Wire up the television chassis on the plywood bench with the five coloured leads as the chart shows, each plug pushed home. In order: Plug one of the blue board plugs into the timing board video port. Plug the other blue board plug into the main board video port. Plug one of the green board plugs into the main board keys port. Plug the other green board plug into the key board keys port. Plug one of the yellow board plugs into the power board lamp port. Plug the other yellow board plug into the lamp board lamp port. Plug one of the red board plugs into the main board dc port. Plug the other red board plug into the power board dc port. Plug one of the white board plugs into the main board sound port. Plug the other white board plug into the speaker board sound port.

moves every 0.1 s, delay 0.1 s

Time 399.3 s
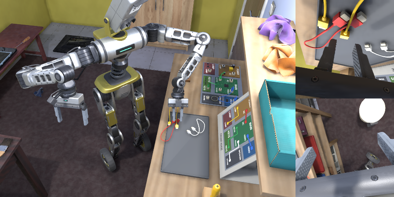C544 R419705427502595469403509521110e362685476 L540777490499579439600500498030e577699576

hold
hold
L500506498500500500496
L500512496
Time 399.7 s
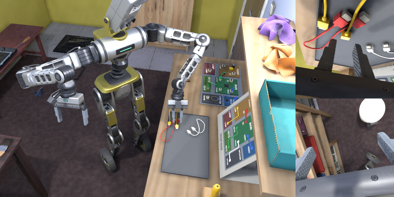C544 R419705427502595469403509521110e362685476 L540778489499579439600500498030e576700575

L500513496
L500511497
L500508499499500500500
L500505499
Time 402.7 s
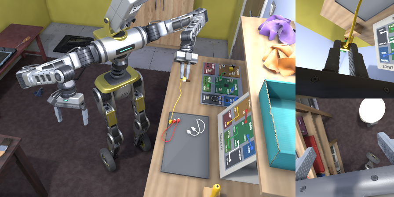C544 R419705427502595469403509521110e362685476 L544704501491564424597522508016e575677609

L502469507498499503500
L502479505
L502489503
hold
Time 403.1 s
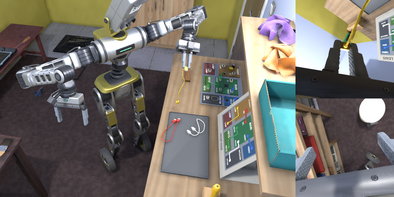C544 R419705427502595469403509521110e362685476 L545692504490562422596526509016e573675613

hold
L500500499
hold
hold
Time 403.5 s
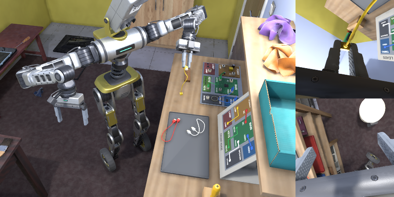C544 R419705427502595469403509521110e362685476 L545691504490562422596526509016e573675613

hold
hold
hold
hold
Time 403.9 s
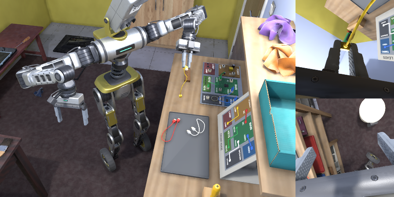C544 R419705427502595469403509521110e362685476 L545691504490562422596526509016e573675613

hold
hold
hold
hold
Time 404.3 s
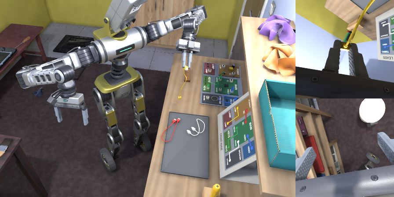C544 R419705427502595469403509521110e362685476 L545691504490562422596526509016e573675613

hold
hold
hold
hold
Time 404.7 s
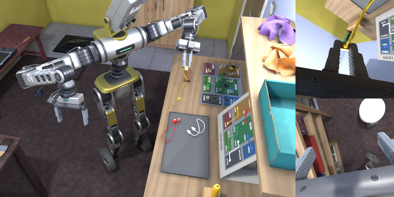C544 R419705427502595469403509521110e362685476 L545691504490562422596526509016e573675613

hold
hold
hold
hold
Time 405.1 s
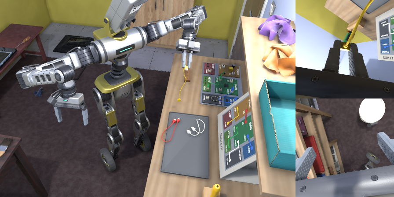C544 R419705427502595469403509521110e362685476 L545691504490562422596526509016e573675613

hold
hold
hold
hold
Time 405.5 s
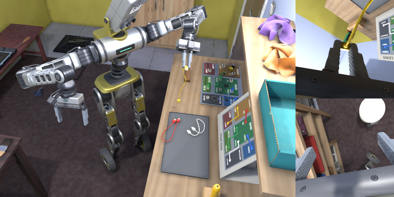C544 R419705427502595469403509521110e362685476 L545691504490562422596526509016e573675613

hold
hold
hold
hold
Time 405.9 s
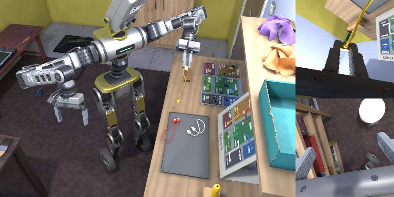C544 R419705427502595469403509521110e362685476 L545691504490562422596526509016e573675613

hold
hold
hold
hold
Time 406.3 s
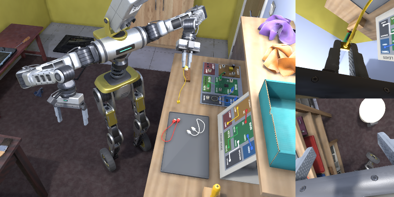C544 R419705427502595469403509521110e362685476 L545691504490562422596526509016e573675613

hold
hold
hold
hold
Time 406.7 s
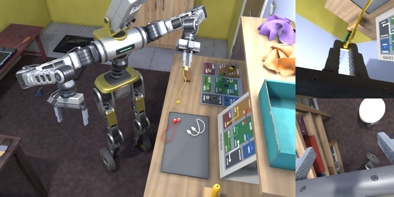C544 R419705427502595469403509521110e362685476 L545691504490562422596526509016e573675613

hold
hold
hold
hold
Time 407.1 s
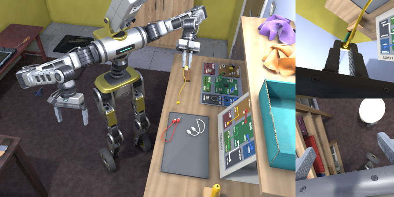C544 R419705427502595469403509521110e362685476 L545691504490562422596526509016e573675613

hold
hold
hold
hold
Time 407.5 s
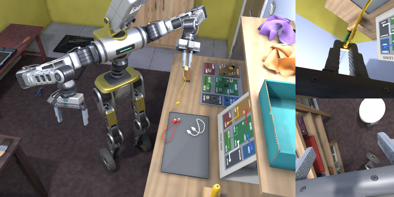C544 R419705427502595469403509521110e362685476 L545691504490562422596526509016e573675613

hold
hold
hold
hold
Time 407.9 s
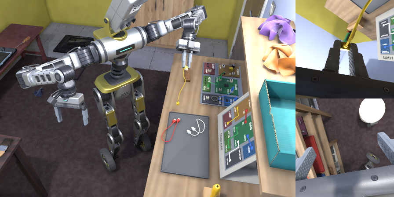C544 R419705427502595469403509521110e362685476 L545691504490562422596526509016e573675613

hold
hold
hold
hold
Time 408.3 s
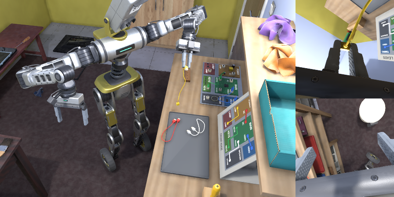C544 R419705427502595469403509521110e362685476 L545691504490562422596526509016e573675613

hold
hold
hold
L502501514
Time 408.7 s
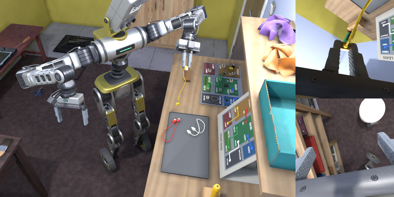C544 R419705427502595469403509521110e362685476 L545691504490562422596526509016e573675613

L504503529
L506504544502501501500
L508505553505501501500
L509506559507502500500
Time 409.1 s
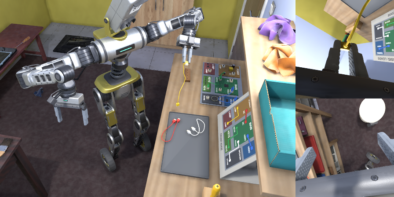C544 R419705427502595469403509521110e362685476 L547693518489564424596526509016e571682623

L509507563509502500500
L509507565512503501500
L509507565513503501500e484531519
L510507566514503501500
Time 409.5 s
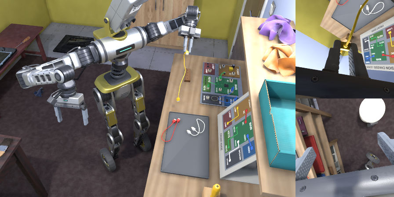C544 R419705427502595469403509521110e362685476 L551695546487573433596526509016e564698638

L509507563515503501500
L507505548512502501500
L505503531508501501500
L504502522507500501500
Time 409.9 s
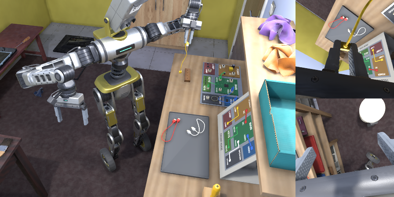C544 R419705427502595469403509521110e362685476 L554698569484583447596526511016e558708643

L503502521507499500500
L503502522506499501500e494500506
L503502522506497502500e486493516
L503503522508493502500e481485521
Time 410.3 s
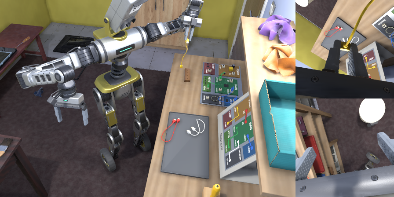C544 R419705427502595469403509521110e362685476 L555699579483587454595526514016e556709645

L504502523509490502500e478483523
L504502524509488503500e475480522
L504503528511484503500e469477524
L505503532512480503500e464474524
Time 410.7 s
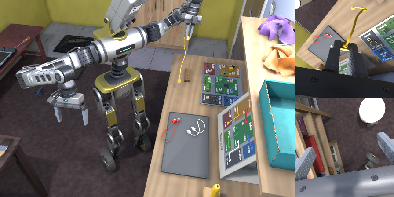C544 R419705427502595469403509521110e362685476 L557700589486592464590527533016e546702654

Re500501500 L505503534512479502500e464476520
L504503533512478501500e467479514
L505503531511477500500e467481512
L505503530510477500500e470484509
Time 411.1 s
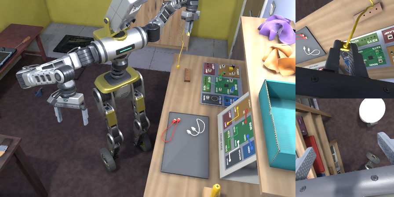C544 R419705427502595469403509521110e362685476 L559701604493597477573520565016e530692663

L505503530509477499500e473489507
L505504530508476499500e476493505
L506504528506476498500e476494504
L507505527506476497500e478495503
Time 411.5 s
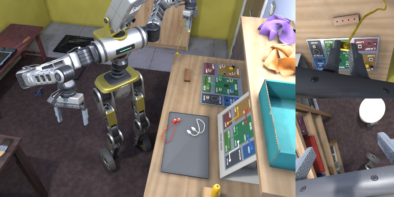C544 R419705427502595469403509521110e362685476 L561703617500599488545510589016e518687666

L509506526505475496500
L511507524504475496500
L513509522502476496500
L515510519502476495500
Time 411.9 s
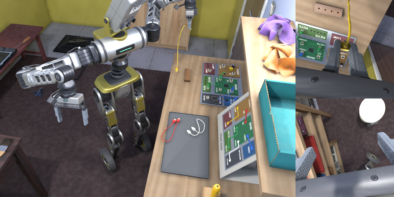C544 R419705427502595469403509521110e362685476 L565706628508600497510503600016e509685667

L517511516501476495500
L519511513500476495500e499504501
L520512510498476494500
L519512507497477494500
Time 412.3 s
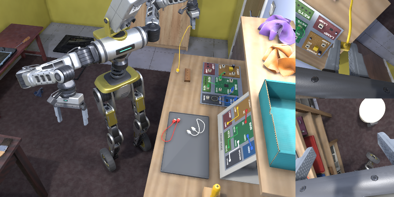C544 R419705427502595469403509521110e362685476 L573711635516599501473503596016e507686667

L511507504498486496500
hold
L500500500500500500500
hold
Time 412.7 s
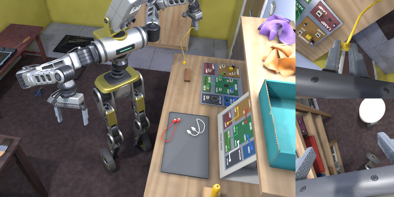C544 R419705427502595469403509521110e362685476 L577713636520598502457507590016e507687667

hold
hold
L508505500497490498500
L517511501494480496500
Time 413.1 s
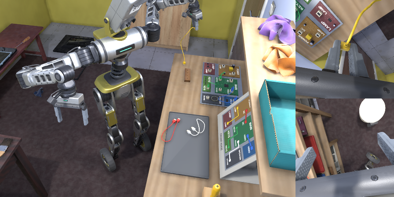C544 R419705427502595469403509521110e362685476 L577713636520598502456507589016e507687667

L521513500493476495500
L520513498493476494500
L519512497492477494500
L519512496491478495500
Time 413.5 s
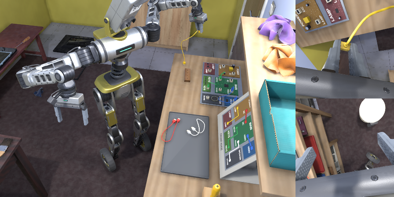C544 R419705427502595469403509521110e362685476 L586719636527596500428520567016e509688667

L519512496490478496500e508510500
L519512495489477496500
L518511495489477496500
L518511495489478496500
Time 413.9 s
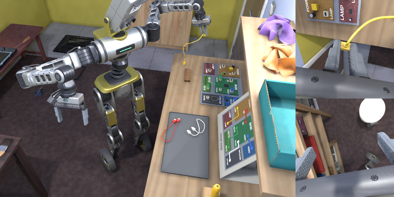C544 R419705427502595469403509521110e362685476 L594725634534594496412534535016e512692667

L518511495488479497500
L518512495487479497500
L518512495487478498500
L518512495487478498500e509511498
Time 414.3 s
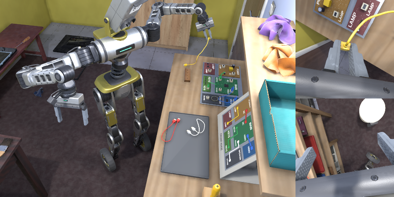C544 R419705427502595469403509521110e362685476 L602730632541591491409541498016e515695667

L519512495487479498500e509511498
L519512496487479498500e508510498
L519512495486479498500e509510497
L519512495486479499500e509510497
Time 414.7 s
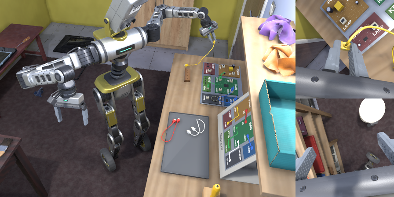C544 R419705427502595469403509521110e362685476 L610735630547587488417539461016e519699666

L519513495486480499500
L520514495486480499500
L520515495485479499500
L521517495485479500500
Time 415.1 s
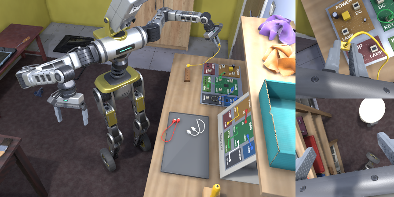C544 R419705427502595469403509521110e362685476 L619741628553584484435528430016e523703664

L521519495486480500500
L522521495487479499500e513514493
L522526496487479498500
L522531497488480498500
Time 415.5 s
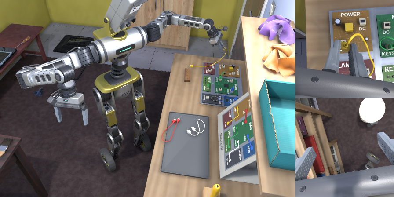C544 R419705427502595469403509521110e362685476 L629750626559580485461511409016e529708662

L516535499491484499500
L510536501494490500500
L504531502497495500500e505510495
L500523503
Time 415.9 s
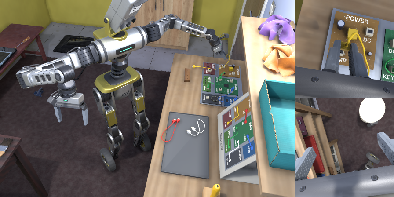C544 R419705427502595469403509521110e362685476 L635765626562577488480500402016e534712659

L499512502
L500504501
hold
hold
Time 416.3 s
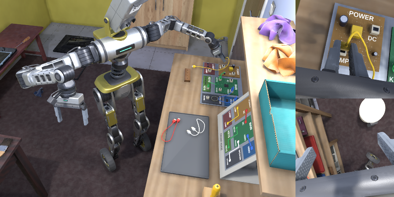C544 R419705427502595469403509521110e362685476 L635770627563577488481500402016e534714658

L499505500
L499511500
L500512499500500499500
L500510499
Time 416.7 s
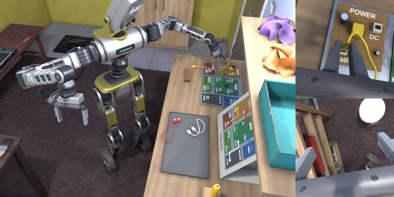C544 R419705427502595469403509521110e362685476 L635773626563577488481500402016e535715658

L500506500
L500504500
hold
hold
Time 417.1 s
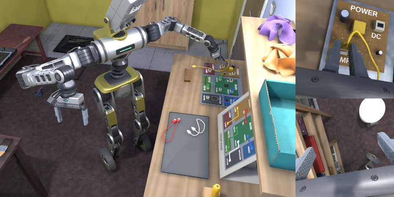C544 R419705427502595469403509521110e362685476 L635776626563577488481500402016e535715658

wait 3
L500502500
L500504500
L500505500
L500506500
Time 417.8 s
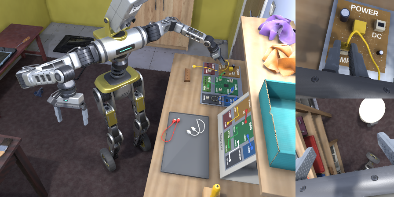C544 R419705427502595469403509521110e362685476 L635777626563577488481500402016e535716657

L500508500
L500510500
L500513500
L500515500e502506497
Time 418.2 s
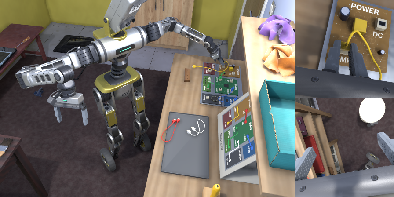C544 R419705427502595469403509521110e362685476 L635778626564576488481500402016e535716657

L500513500e501505498
L500511501e502503498
L500507501
L500503500
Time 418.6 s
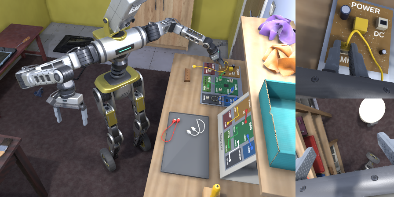C544 R419705427502595469403509521110e362685476 L635779626565575488481500402016e535718657

L500501500
L500499500
hold
hold
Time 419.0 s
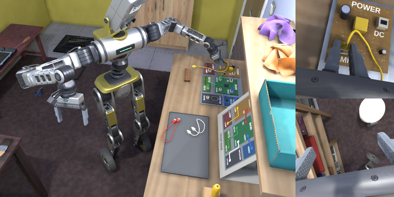C544 R419705427502595469403509521110e362685476 L635779626563577488481500402016e535717657

hold
L500499500500500500514
hold
hold
hold
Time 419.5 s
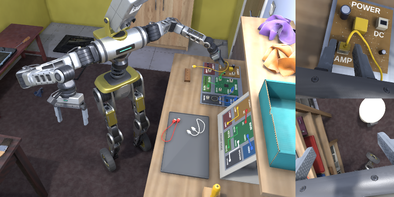C544 R419705427502595469403509521110e362685476 L635779626563577488481500402030e535717657

L498497501
L495492501
L493488501
L492485502
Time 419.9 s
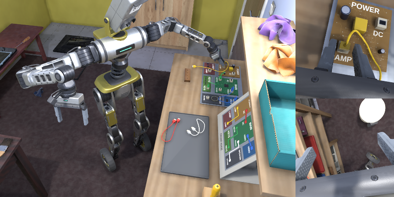C544 R419705427502595469403509521110e362685476 L634777626563577488481500402030e534716658

L494488501
L497495501
hold
hold
